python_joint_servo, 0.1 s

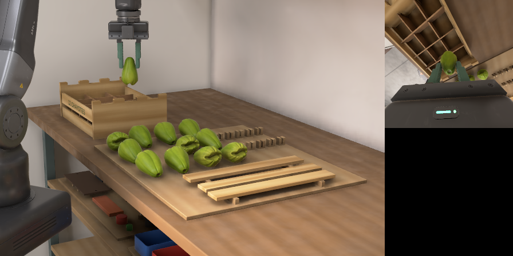R joints -2 33 69 0 79 -22, 595 -47 186, 0 0 -100, 41 -91 0, 36. Torso joints 381. Camera -1004 -939 505, 88 38 -27, 40 -92 1
arm.servo_j([-0.036, 0.570, 1.201, -0.005, 1.374, -0.389])
arm.gripper.move(0.036)
torso.move(0.381)

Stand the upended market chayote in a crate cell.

arm.servo_j([-0.101, 0.671, 1.042, 0.001, 1.421, -0.508])
arm.gripper.move(0.032)
